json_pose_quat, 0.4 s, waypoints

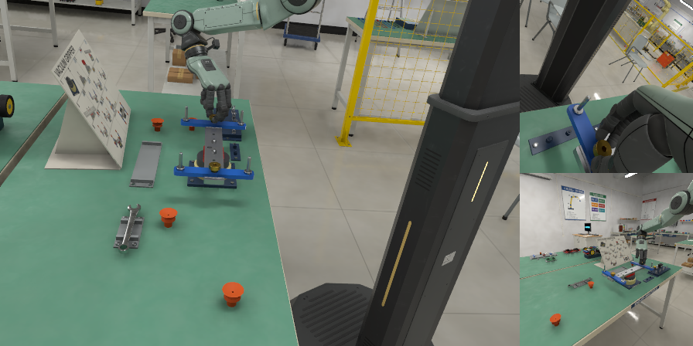R 445 358 922, -5 0 -100, -99 -10 5, 22, tips 20 35 149, 31 76 150, 9 77 150, -13 48 79. Base. Camera -626 1004 1432, 69 -54 -48, -56 -82 11
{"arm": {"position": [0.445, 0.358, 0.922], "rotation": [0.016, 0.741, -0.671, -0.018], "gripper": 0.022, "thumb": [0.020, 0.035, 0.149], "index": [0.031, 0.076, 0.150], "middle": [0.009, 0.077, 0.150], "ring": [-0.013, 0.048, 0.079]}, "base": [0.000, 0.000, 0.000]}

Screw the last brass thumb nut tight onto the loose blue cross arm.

{"arm": {"position": [0.445, 0.358, 0.921], "gripper": 0.005, "thumb": [0.021, 0.050, 0.145], "index": [0.030, 0.069, 0.148], "middle": [0.008, 0.070, 0.147], "ring": [-0.013, 0.048, 0.075]}}
